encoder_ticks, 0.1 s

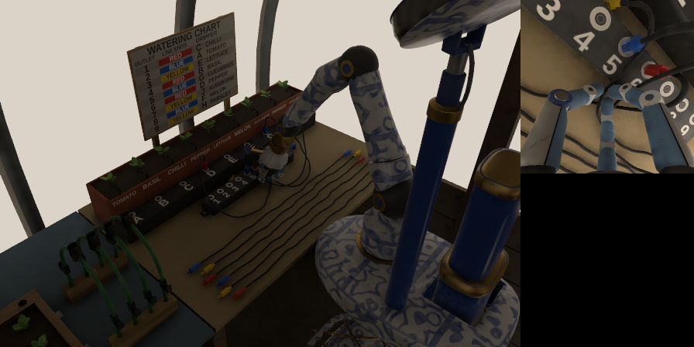R joints 20 29 17 119 -7 13 77, 536 -27 37, 33 7 -94, 22 -97 1, 10, tips 0 -14 147, 8 5 144, -13 7 147. Torso joints 489. Base. Camera -322 887 1037, 55 -57 -62, -73 -68 -1
2280,2383,2236,3407,1965,2199,2919,10,0,-14,147,8,5,144,-13,7,147,489,0,0,2048

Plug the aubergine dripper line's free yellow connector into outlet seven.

2279,2382,2236,3409,1966,2200,2920,4,0,-9,146,8,5,147,-8,5,147,489,0,0,2048
